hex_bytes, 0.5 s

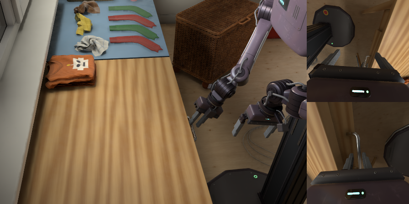R 204 1006 1050, -49 87 -6, 86 50 11, 27. L 355 825 816, -19 97 12, -97 -18 -13, 110. Base. Camera 1717, 2 65 76, 100 -3 0

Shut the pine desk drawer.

84E80556E76A7957F6849800800800800800800000800800800
